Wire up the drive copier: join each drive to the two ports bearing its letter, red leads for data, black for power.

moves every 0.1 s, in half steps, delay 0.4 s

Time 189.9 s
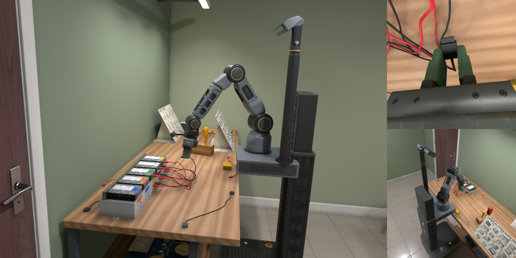C512 R490625640484599502512500599020e552511649

R481502504
R492500501
hold
hold
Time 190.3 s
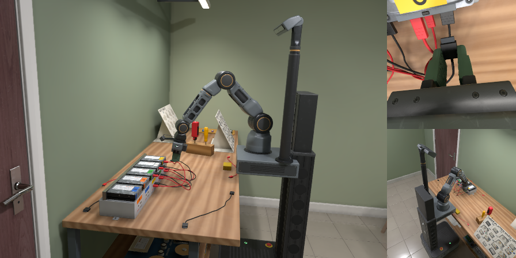C512 R479631643483599502512500599020e544519649

R494500501
R490498501
R486500502
R484500502
R484500502
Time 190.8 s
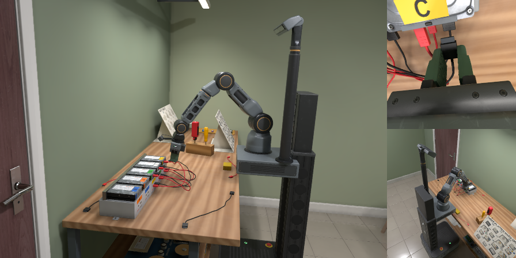C512 R478631643483599502512500599020e543519649

R488500503
R490500503
R490500503
R488500503
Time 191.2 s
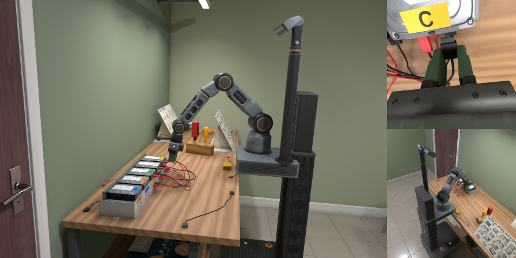C512 R475631643483599502512500599020e541521649

R484500502
hold
R488500501
hold
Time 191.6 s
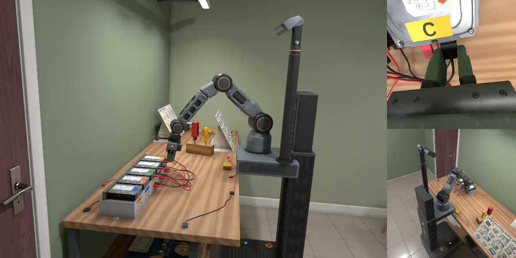C512 R473631644484599502512500599020e540522650

hold
R488500501
R484500502
hold
